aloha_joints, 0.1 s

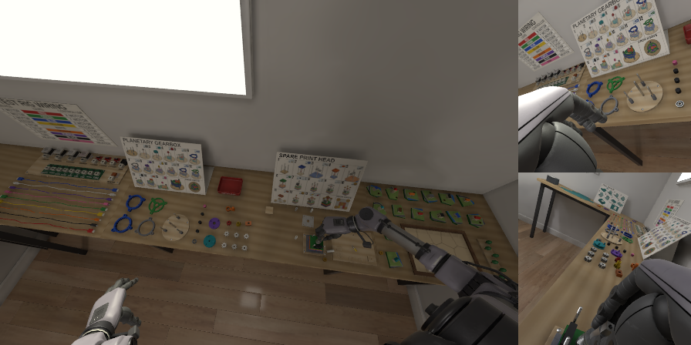R joints -28 48 96 103 -51 -74, 257 -368 111, -5 29 -96, 63 75 20, 4, tips 15 36 124, 21 57 125, 5 54 125, -12 43 55, -28 40 51. L joints -19 19 133 11 -76 14, 369 320 271, 0 0 -100, -100 0 0, 96, tips 15 12 123, 26 -105 124, 5 -106 125, -16 -106 122, -40 -102 103. Torso joints 762. Base. Head -28 58. Camera 221 -32 961, 47 -25 -85, -47 -88 0
[-0.332, 0.337, 2.328, 0.191, -1.328, 0.236, 1.00, 0.015, 0.012, 0.123, 0.026, -0.105, 0.124, 0.005, -0.106, 0.125, -0.016, -0.106, 0.122, -0.040, -0.102, 0.103, -0.495, 0.836, 1.678, 1.790, -0.893, -1.284, 0.05, 0.015, 0.036, 0.124, 0.021, 0.057, 0.125, 0.005, 0.054, 0.125, -0.012, 0.043, 0.055, -0.028, 0.040, 0.051, 0.762, 0.000, 0.000, 0.000, -0.488, 1.013]

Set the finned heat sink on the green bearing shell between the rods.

[-0.332, 0.336, 2.328, 0.191, -1.328, 0.236, 1.00, 0.015, 0.012, 0.123, 0.026, -0.105, 0.124, 0.005, -0.106, 0.125, -0.016, -0.106, 0.122, -0.040, -0.102, 0.103, -0.482, 0.820, 1.661, 1.779, -0.905, -1.293, 0.00, 0.016, 0.048, 0.120, 0.020, 0.049, 0.122, 0.005, 0.050, 0.123, -0.012, 0.043, 0.055, -0.027, 0.040, 0.051, 0.762, 0.000, 0.000, 0.000, -0.487, 1.013]
